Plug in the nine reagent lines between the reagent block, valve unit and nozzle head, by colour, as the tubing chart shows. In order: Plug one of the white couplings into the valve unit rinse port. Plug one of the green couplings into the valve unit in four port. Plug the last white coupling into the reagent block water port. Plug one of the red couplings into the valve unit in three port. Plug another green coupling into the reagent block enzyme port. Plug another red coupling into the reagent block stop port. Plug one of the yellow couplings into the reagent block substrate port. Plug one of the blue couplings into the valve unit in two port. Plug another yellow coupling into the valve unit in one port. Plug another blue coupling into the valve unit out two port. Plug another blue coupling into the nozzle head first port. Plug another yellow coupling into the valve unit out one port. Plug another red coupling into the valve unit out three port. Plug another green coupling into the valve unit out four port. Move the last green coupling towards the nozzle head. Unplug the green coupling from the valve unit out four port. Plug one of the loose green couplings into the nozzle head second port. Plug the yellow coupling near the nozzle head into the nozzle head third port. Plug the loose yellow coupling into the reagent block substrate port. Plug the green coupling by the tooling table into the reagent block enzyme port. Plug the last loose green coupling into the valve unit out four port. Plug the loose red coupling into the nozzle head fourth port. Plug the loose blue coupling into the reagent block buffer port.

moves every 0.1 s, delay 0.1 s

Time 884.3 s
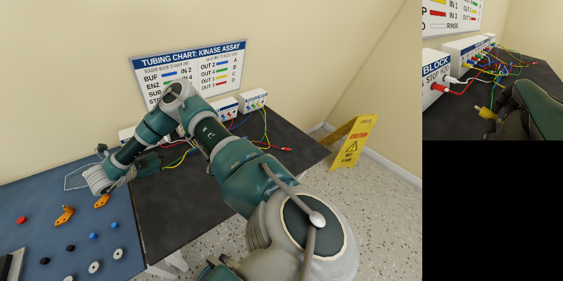C546 R442634353500586551586474543001t520535606i519556608m507545563r490544555l478542550e484556336 E451546

R484510531
R487508524
R491507518
R494504511
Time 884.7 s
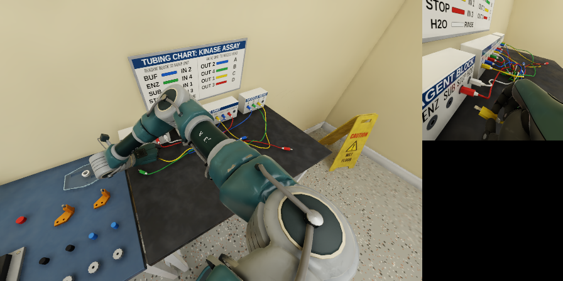C546 R436638365500586551586474543001t519535606i519556608m507545563r490544555l478542550e481560334 E451546

R497501506t501517490i504484489
R498500502t501512493i503487492m500500499
Rt500509495i502490494
hold
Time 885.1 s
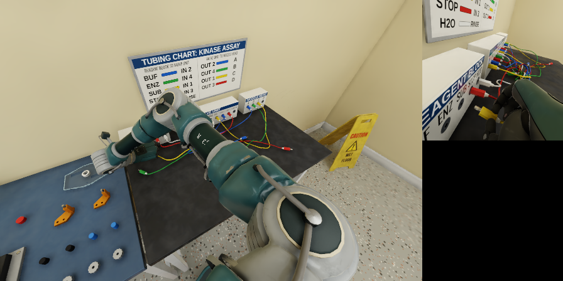C546 R434639368499586551586474544001t519534606i519556608m507545562r490544555l478542550e480560333 E451546

hold
hold
R499498502497500498500
R497498506494500497500
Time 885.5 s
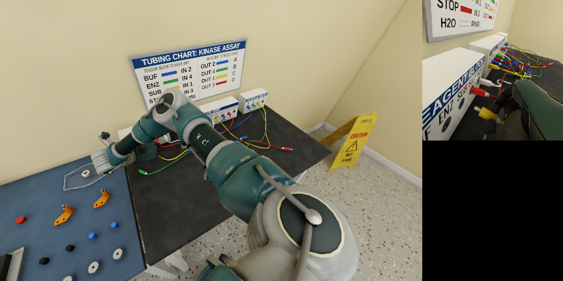C546 R434639368500586551586474544002t519534606i518556608m507545562r490544555l478542550e480560333 E451546

R496497508493500496500
R496497507494499496500
R497498505495499497500
R498498504496500498500
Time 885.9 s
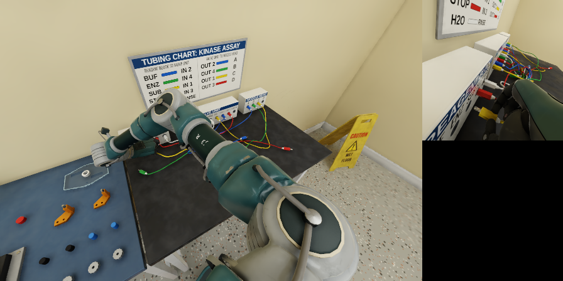C546 R433639372504590542584474547002t519534606i518556608m507545562r490544555l478542550e479560333 E451546

R498499503
R498499501
R498497499
R497495498
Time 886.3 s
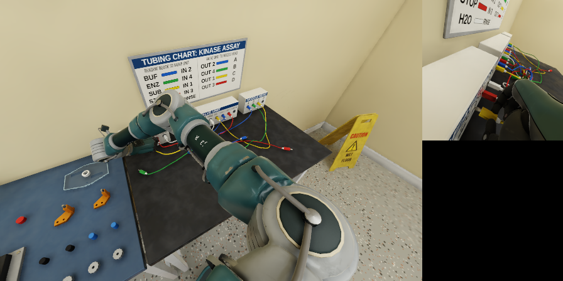C546 R432639373506592540584474548001t519534606i518556608m507545562r490544555l478542550e478561332 E451546

R498496499
R499499500m500500501
R501501501
R501502501t500510496
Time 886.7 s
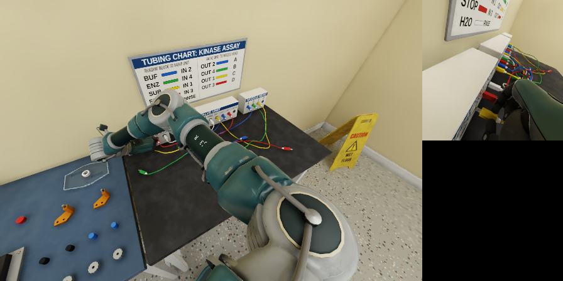C546 R431638373505592540584474548002t519534606i518557608m507545562r490544555l478542550e478561332 E451546

R501501501t501512494i503488492
Rt501514493i503486491
Rt502516492i504484490
Rt502518490i504483488
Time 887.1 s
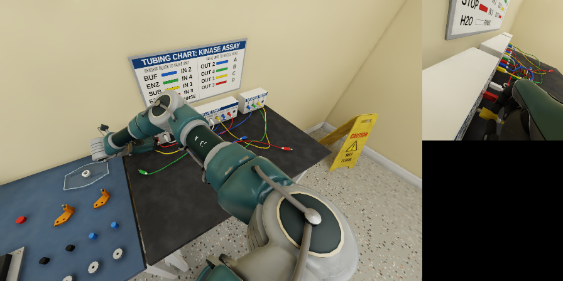C546 R432638374505592540584474548001t518534606i519556608m507545563r490544555l478542550e478561332 E451546

Rt503521488i505480486
R499498500499502499500
R498498501498504498500
R496497503498505498500
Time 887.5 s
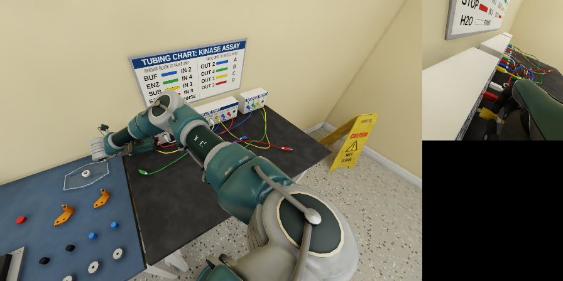C546 R431638374507592539585474546001t518535606i519556608m507545563r490544555l478542550e477562331 E451546

R495497505498506499500
R495498506499505500500
R495498507500504500500
R495499508500504500500
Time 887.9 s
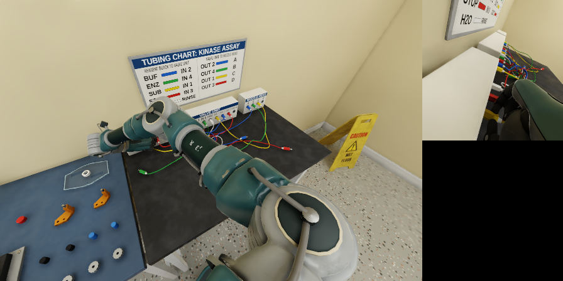C546 R430638375511593536588474541001t516535606i519556608m507545563r490544555l478542550e473565329 E451546

R495499509500503500500
R496499506500502500500
R496498505
R495499505
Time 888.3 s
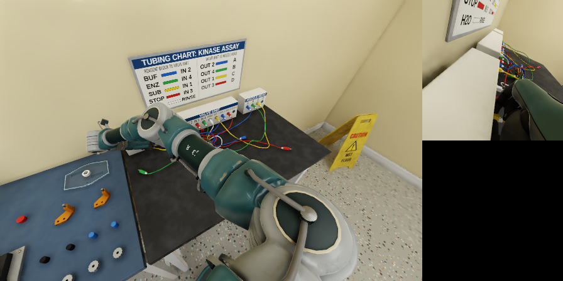C546 R429638377513593535589474537001t515535606i518557608m507545563r490544555l478542550e470567327 E451546

hold
R495499504
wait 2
R497499501t503510495i502489494
R499499499t500499500i500499500
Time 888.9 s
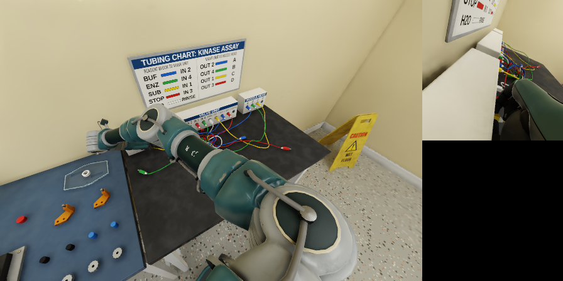C546 R429638377513593535589474537000t514536605i518557608m507545563r490544555l478542550e470566327 E451546

R499499498i500501500
Rt500498500
Rt500497500i500500499
Rt500497500i500501499
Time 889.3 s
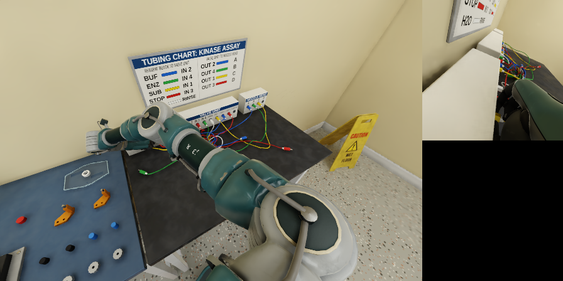C546 R429638376513593535589474537004t514534605i518560609m507545563r490544555l478542550e472566326 E451546

Rt501496501i499505499m500499504r500498504l500500502
R500498497t502497501i499505499m500498507r500499503l501498505
R500493495t503498500m500498507r500498507l501497506
R501487491t502500500i500501500m499500506r500499504l500499503
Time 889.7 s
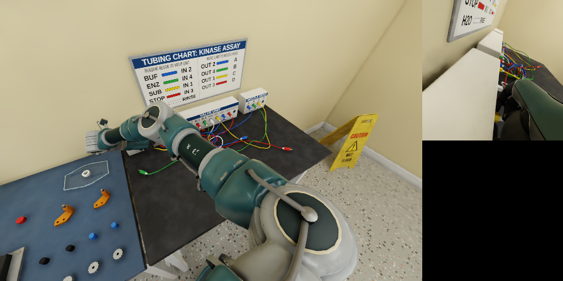C546 R429637375513593535589474537010t515530606i517565608m507544568r490542559l478541554e472565327 E451546

R503480485i500499500m499500505r500500504l501498503
R504478480500497501500t501500500r500500502l501499503
R507482475498490504500m500500502r500500502
R511488471497484506500r500500502
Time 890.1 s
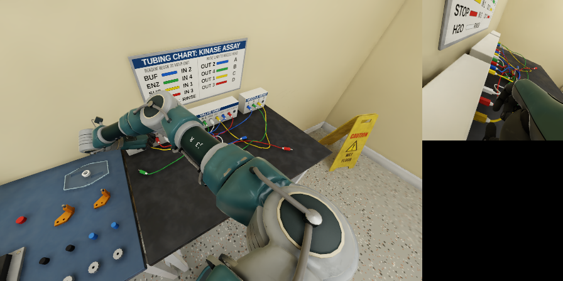C546 R430630369510593536588475541009t517530606i517565608m506543574r490541564l479539558e478556332 E451546

R513491468496481508500l500500501
R514498462494475509500r500499501
R516507456492470510500r500499501
R517515455491470509500
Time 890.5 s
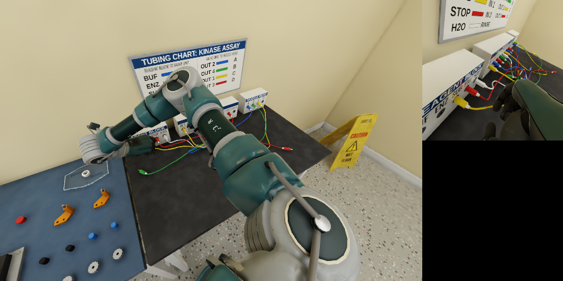C546 R435628355487595529572489569010t517529606i517565608m506543574r490541565l479539559e495547341 E451546

R516520459491472508500
R511520468492478506500
R507516477494485503500
R504509487497493501500
